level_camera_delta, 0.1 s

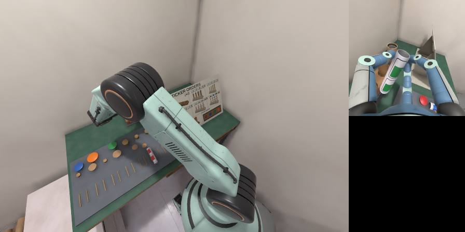R -161 440 507, 65 19 74, 67 31 -67, 22, tips 0 -35 147, 9 6 147, -8 7 147. Base. Camera 700, 0 77 63, 100 0 0

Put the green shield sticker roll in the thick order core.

R500476555502481478485t500511497i500495499m502493497 B500500500
